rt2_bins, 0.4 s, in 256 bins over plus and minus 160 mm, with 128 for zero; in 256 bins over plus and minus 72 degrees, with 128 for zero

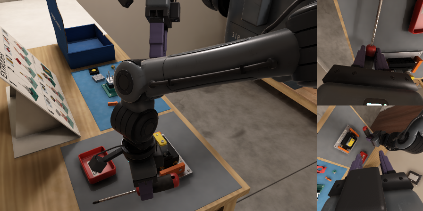R 400 20 313, 30 51 -81, 49 65 59, 50. L 506 161 61, -6 1 -100, -24 -97 0, 28. Base. Camera 657 525 595, -36 -71 -60, -89 45 0

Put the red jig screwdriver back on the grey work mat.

0 128 128 128 128 128 128 119 130 128 99 127 123 120 255 128 128 128
